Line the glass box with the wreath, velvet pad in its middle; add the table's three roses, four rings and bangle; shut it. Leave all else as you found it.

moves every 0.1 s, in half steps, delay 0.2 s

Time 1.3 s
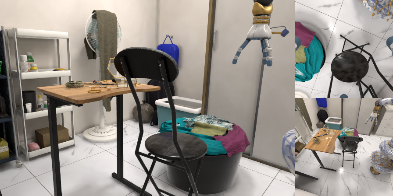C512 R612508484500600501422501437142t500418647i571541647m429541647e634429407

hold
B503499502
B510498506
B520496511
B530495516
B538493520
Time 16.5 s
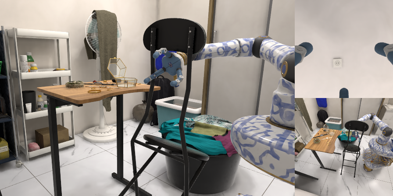C512 R510519446445528421563452440110t500437646i554532647m445532647e625493499

hold
hold
hold
hold
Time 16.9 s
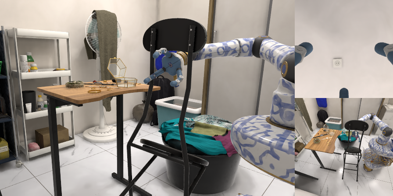C512 R510519446446528421563452439110t500437646i554532647m445532647e625492499

hold
hold
hold
hold
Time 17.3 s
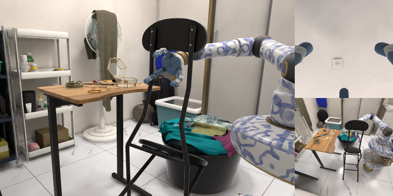C512 R510519446446528421563452439110t500437646i554532647m445532647e625492499

hold
hold
hold
hold
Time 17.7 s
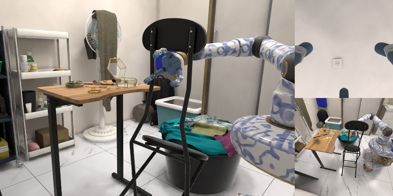C512 R510519447446528421563452439110t500437646i554532647m445532647e625493499

hold
hold
hold
hold
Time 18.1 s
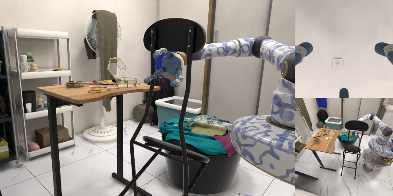C512 R510519446445528421563452440110t500437646i554532647m445532647e625493499

hold
hold
hold
hold
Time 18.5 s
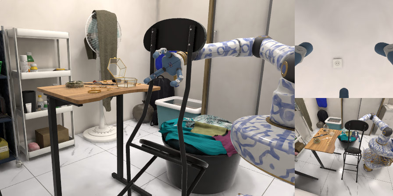C512 R510519446445528421563452439110t500437646i554532647m445532647e625492499

hold
hold
hold
hold
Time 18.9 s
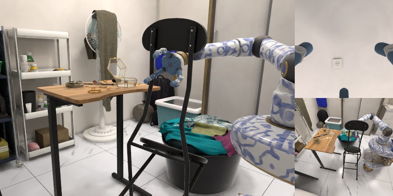C512 R510519446446528421563452439110t500437646i554532647m445532647e625492499

hold
hold
hold
hold
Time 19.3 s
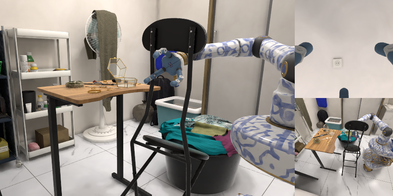C512 R510519446446528421563452440110t500437646i554532647m445532647e625493499

hold
hold
hold
hold
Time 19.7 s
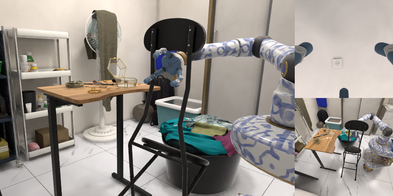C512 R510519446445528421563452439110t500437646i554532647m445532647e625493499

hold
hold
hold
hold
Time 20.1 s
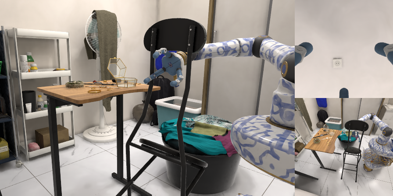C512 R510519446445528421563452439110t500437646i554532647m445532647e625492499

hold
hold
hold
hold
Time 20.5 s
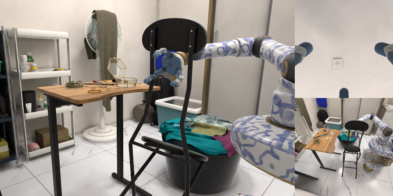C512 R510519446446528421563452439110t500437646i554532647m445532647e625492499

hold
hold
hold
hold
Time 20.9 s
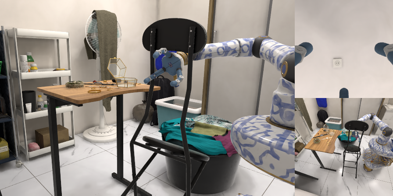C512 R510519446446528421563452440110t500437646i554532647m445532647e625493499

hold
hold
hold
hold
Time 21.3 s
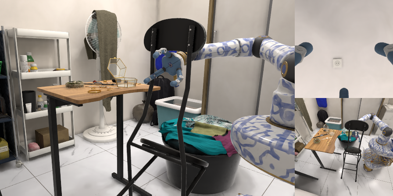C512 R510519446445528421563452439110t500437646i554532647m445532647e625492499

hold
hold
hold
hold
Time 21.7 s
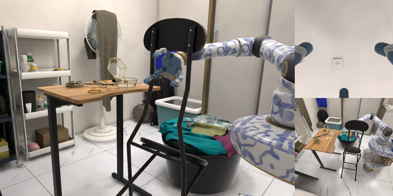C512 R510519446445528421563452439110t500437646i554532647m445532647e625492499

hold
hold
hold
hold
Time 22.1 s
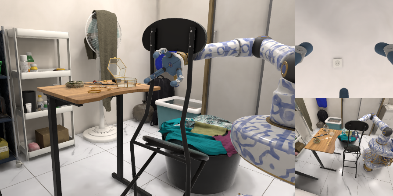C512 R510519446446528421563452439110t500437646i554532647m445532647e625493499

hold
hold
hold
hold
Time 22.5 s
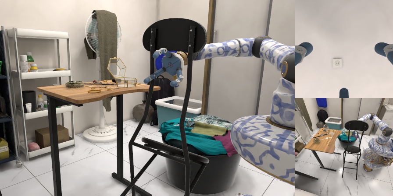C512 R510519446446528421563452440110t500437646i554532647m445532647e625493499

hold
hold
hold
hold
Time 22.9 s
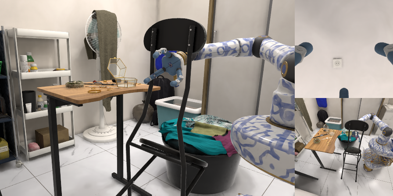C512 R509519446445528421563452439110t500437646i554532647m445532647e625492499

hold
hold
hold
hold
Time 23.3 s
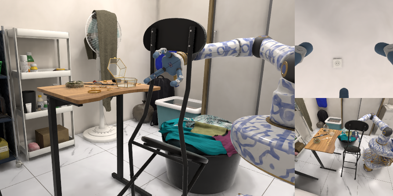C512 R510519446445528421563452439110t500437646i554532647m445532647e625492499

hold
hold
hold
hold
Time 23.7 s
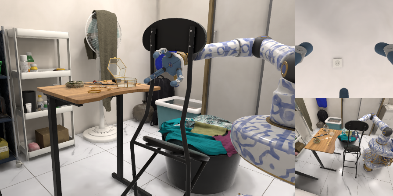C512 R510519446446528421563452439110t500437646i554532647m445532647e625493499

hold
hold
hold
hold
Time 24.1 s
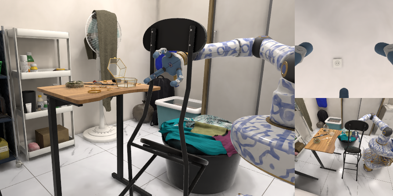C512 R510519446446528421563452439110t500437646i554532647m445532647e625492499

hold
hold
hold
hold
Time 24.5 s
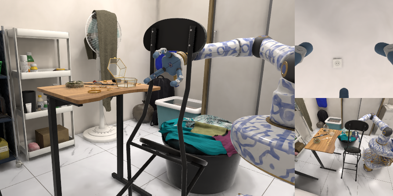C512 R510519446446528421563452439110t500437646i554532647m445532647e625492499

hold
hold
hold
hold
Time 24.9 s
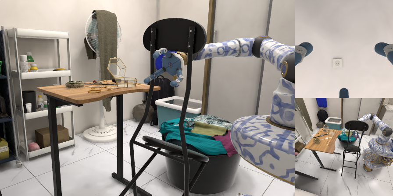C512 R510519446445528421563452439110t500437646i554532647m445532647e625492499

hold
hold
R502488500514502492500
R500488498
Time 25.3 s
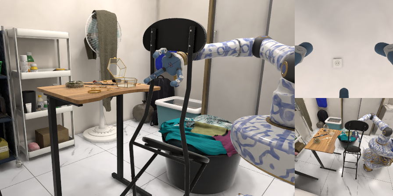C512 R510519446445528421563452439110t500437646i554532647m445532647e625493499

R500486494514504492500
R498488492512506492500
R496486488512508492500
R494488484512512492500
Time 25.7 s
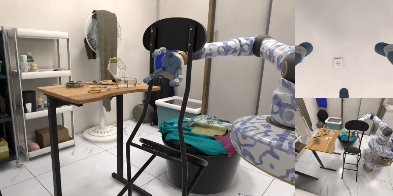C512 R509518445443528423561452437110t500437646i554532647m445532647e625491499

R490486478512514490500
R487486474512518490500
R483486466512522490500
R483486460512524492500
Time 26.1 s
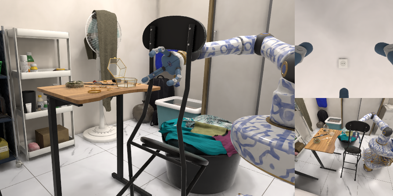C512 R505517441436528428555451432110t500437646i554532647m445532647e626489498

R481488454512528492500
R481488450512532490500
R479488444512534488500
R479488440512536488500
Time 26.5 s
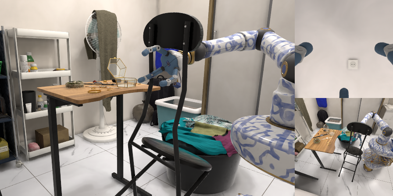C512 R500517432424528442540451423110t500437646i554532647m445532647e623482496

R481488434510540490500e434362427
R483490432510542490500e418360412
R484492428510542488500e406356390
R486492426510542486500e401358364
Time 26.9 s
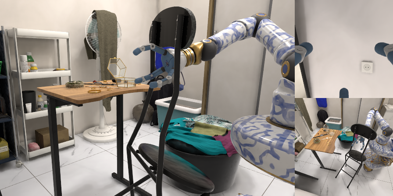C512 R495516418411528464518450415110t500437646i554532647m445532647e609467489

R490490420510542488500e401368342
R494490418508542488500e408386328
R498490418508542488500e420412328
R500488416508542488500e429442339
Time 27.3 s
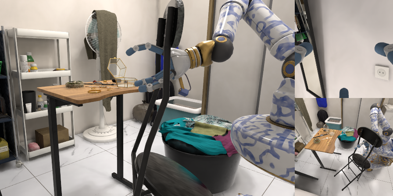C512 R493516402405529490494450414110t500437646i554532647m445532647e584449466

R506490412506540486500e435470355
R510490412504538486500e439494373
R514490412502536486500e444512389
R516492412502534484500e448524397
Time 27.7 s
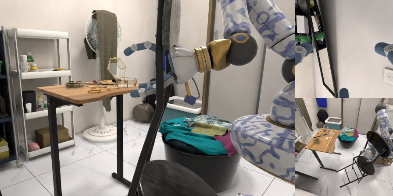C512 R494515385405528516472450418110t500437646i554532647m445532647e566445436

R518492414500530484500e458528405
R520494418498528486500
R522494424498524486500e488516410
R524494427498520486500e510502412
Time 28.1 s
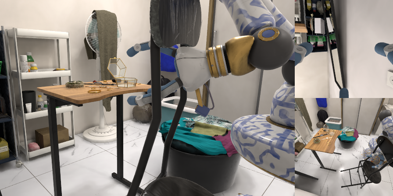C512 R498516368411529536454451426110t500437646i554532647m445532647e555452413

R525494433496518486500e522496422
R523494440494516486500e529496431
R521492448492514488500e527496445
R521492454492510488500e525496455
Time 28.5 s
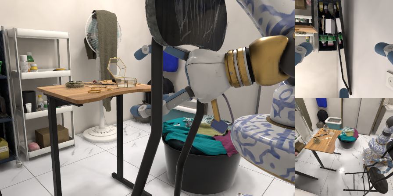C512 R502517354417528548444452432110t500437646i554532647m445532647e558455392

R517494460492508488500e523494465
R515494466492506486500e521492474
R513494472490506486500e520492482
R512494478e516492490
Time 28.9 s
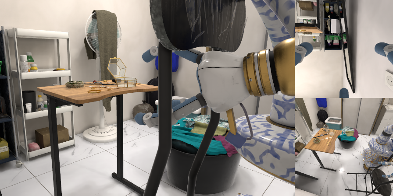C512 R506518345420528554440452436110t500437646i554532647m445532647e562457381

R510494484490502488500e514490496
R508492488492502488500e512488500
R506492492e512486504
R506492494490502486500e512484506
